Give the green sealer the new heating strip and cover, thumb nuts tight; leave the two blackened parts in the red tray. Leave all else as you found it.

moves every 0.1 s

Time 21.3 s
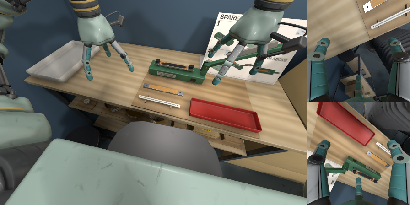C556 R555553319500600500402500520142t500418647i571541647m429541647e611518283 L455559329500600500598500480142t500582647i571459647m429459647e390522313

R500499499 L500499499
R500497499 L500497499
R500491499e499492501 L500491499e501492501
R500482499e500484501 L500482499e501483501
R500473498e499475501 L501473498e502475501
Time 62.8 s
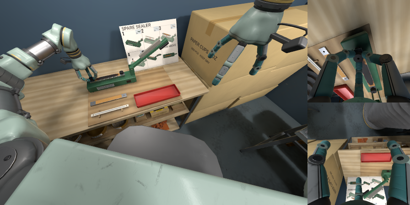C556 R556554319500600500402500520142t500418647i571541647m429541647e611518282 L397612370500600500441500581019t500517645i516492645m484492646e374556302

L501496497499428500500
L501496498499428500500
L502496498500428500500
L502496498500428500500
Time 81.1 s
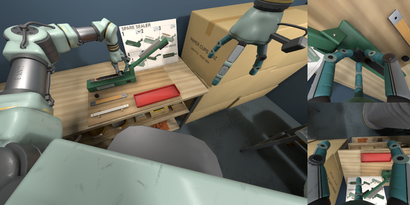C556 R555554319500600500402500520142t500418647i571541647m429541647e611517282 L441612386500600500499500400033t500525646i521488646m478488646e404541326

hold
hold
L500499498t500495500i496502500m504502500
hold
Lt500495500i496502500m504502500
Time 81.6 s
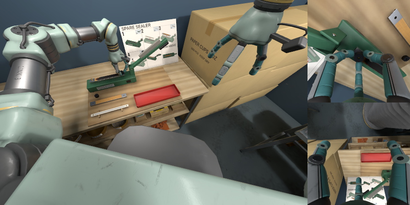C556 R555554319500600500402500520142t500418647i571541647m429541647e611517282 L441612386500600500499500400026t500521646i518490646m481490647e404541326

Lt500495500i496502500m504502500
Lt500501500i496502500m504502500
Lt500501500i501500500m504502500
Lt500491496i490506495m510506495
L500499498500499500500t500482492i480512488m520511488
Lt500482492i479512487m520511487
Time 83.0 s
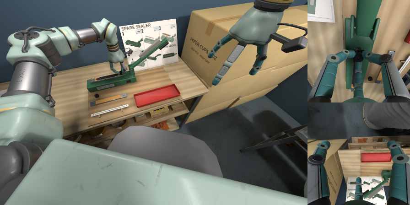C556 R555554319500600500402500520142t500418647i571541647m429541647e611517283 L441612386500600500588500453019t500518646i516491646m486491646e403544326

L500498499500430500500t500478487i471514480m526517481
L500498499500429500500m526516481
L500497499500429501500i472514481
L500497499500429500500t500478488
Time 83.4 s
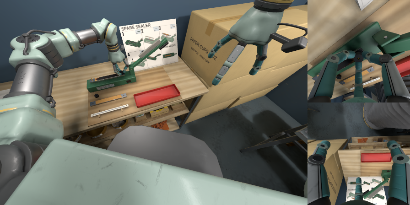C556 R555554319500600500402500520142t500418647i571541647m429541647e611517282 L441612385500600500593500536019t500517646i515491646m485491646e403546326

L500497499500430500500
L499497499500429500500
L499498499500429500500
Re499500501 L499498498500429501500e504512502
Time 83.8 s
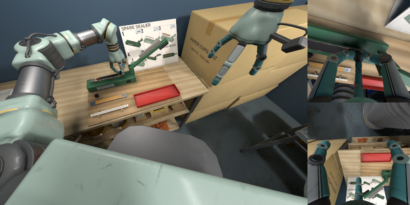C556 R555554319500600500402500520142t500418647i571541647m429541647e611517282 L441612386500600500534500594019t500517646i515491646m485491646e403549325

L500497498500429501500
L500497498500429500500
L500497498500429500500
L500498498500430500500
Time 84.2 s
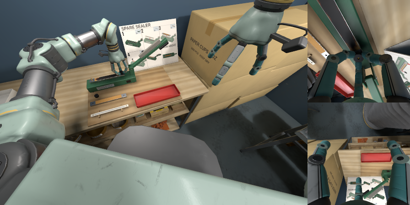C556 R555554319500600500402500520142t500418647i571541647m429541647e611517282 L441612385500600500452500587019t500517646i515491646m485491646e403552325

L500498498500430500500
L500497498500429500500
L500497498500429500500
L500497498500429500500
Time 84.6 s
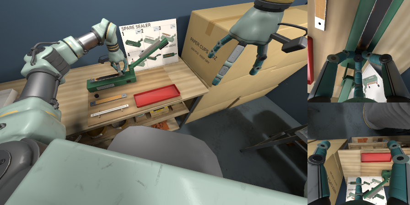C556 R555554319500600500402500520142t500418647i571541647m429541647e611517282 L441612385500600500405500531019t500517646i515491646m485491646e403556325

L500497498500430500500
L500497498500429500500
L500497498500429500500
L500497498500429500500
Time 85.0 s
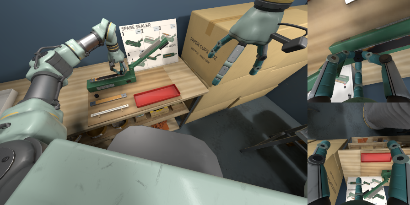C556 R555554319500600500402500520142t500418647i571541647m429541647e611517282 L441612385500600500420500440019t500517646i515491646m486491646e403559325

L500497498500431500500e508514502
L500497499500439500500
L500497499500449500500
L500497499500456500500t500481490i474512483m523515484e511516502
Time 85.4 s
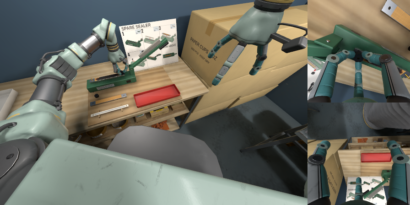C556 R555554319500600500402500520142t500418647i571541647m429541647e611517282 L441612385500600500483500401019t500517646i516491646m486491646e405564325

L500498499500467500500t500484492i477510487m519513488
L500498499500481500500t500481490i475511484m521515485
Lt500484492i479509488m518512489
Li477510487m519513488
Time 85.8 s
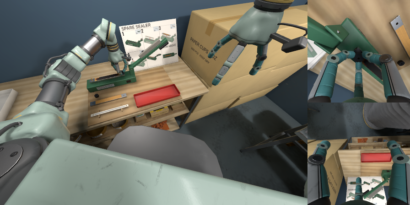C556 R555554319500600500402500520142t500418647i571541647m429541647e611517282 L441612385500600500513499401019t500517646i515490646m485491646e406568325

Lt500481490i475512484m522514485
Lt500480489i474513483m524515484
Lt500490495i487506493m512507493
Lt500501500i500500501m500500501
Lt500502500i501499500m499499500
Lt500502500i502498500m498499500e505504501
L500498498500515500500t500503499i503498499m497498499
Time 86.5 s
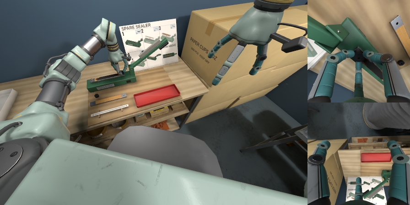C556 R555554319500600500402500520142t500418647i571541647m429541647e611517282 L441612386500600500513500401024t500521647i518489647m484490647e407568325

L501499498500538500500t500504500i504498500m495497500e500491502
L501498498501558500500e495480502
L500498498501567500500
L500498498500569500500
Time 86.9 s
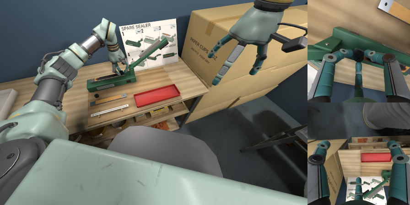C556 R555554319500600500402500520142t500418647i571541647m429541647e611517282 L441612385500600500457500410033t500524646i521488647m479488647e404563325

L500499498500570500500
L501499499500571500500
L501498499500571500500
L500498499500570500500
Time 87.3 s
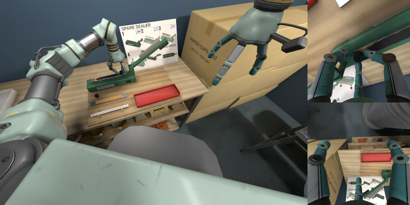C556 R555554319500600500402500520142t500418647i571541647m429541647e611517282 L441612386500600500404500473033t500524646i521488647m479487647e403558325

L500498499500570500500
L500498498500570500500
L500499498500571500500
L500498498500571500500
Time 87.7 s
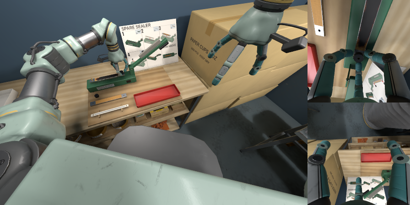C556 R555554319500600500402500520142t500418647i571541647m429541647e611517282 L441612386500600500416500555033t500524646i521488647m479487647e403554326

L500499499500571500500
L501498499500570500500
L501498499500571500500
L501498498501571500500
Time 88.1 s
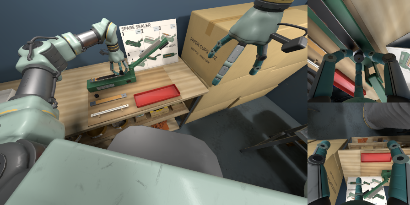C556 R555554319500600500402500520142t500418647i571541647m429541647e611517282 L441612386500600499487501599033t500524646i521488647m479487647e403550326

L500498498500571500500
L500498498500570500500
L500498499500570500500
L500499499500571499500
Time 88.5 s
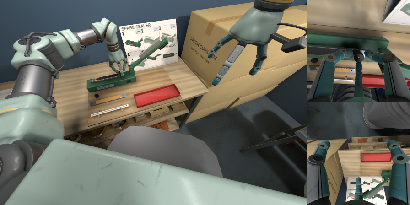C556 R555554319500600500402500520142t500418647i571541647m429541647e611517282 L441611386500600500566501575033t500524646i521488647m479487647e403547326

L500499499500571499500
L500498498500571500500
L500498498501570500500
L501498498500571500500
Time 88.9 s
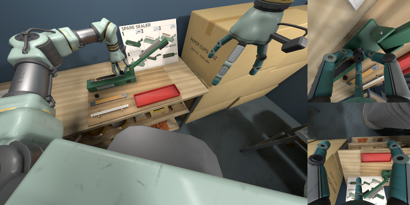C556 R555554319500600500402500520142t500418647i571541647m429541647e611517282 L441612385500600500600500499033t500524646i521488647m479487647e403544326

L501498499500571500500
L500499499500571500500
L500499499500570500500
L500498499500569500500
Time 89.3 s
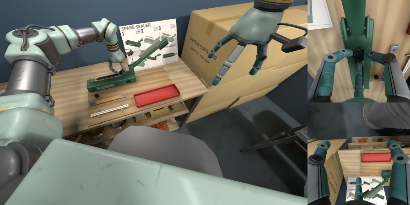C556 R555554319500600500402500520142t500418647i571541647m429541647e611517282 L441612386500600500565500424033t500524646i521488647m479487647e404542326

L500498498500566500500
L501498498500552500500
L501499498500533500500
L501499499500516500500
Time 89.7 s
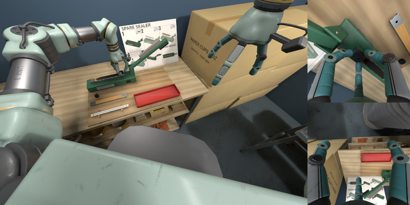C556 R555554319500600500402500520142t500418647i571541647m429541647e611517282 L441612386500600500505500400033t500524646i521488647m479487647e404540326

L500499499
L500498499500502500500
L500498498
hold
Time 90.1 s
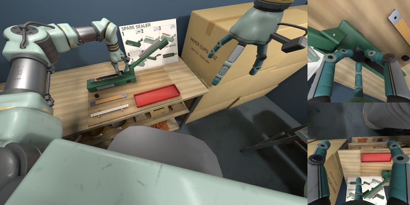C556 R555554319500600500402500520142t500418647i571541647m429541647e611517282 L441612386500600500499500400033t500524646i521488647m479487647e404540326

hold
hold
Lt500495500i496503500m504503500
hold
Lt500495500i496503500m504503500
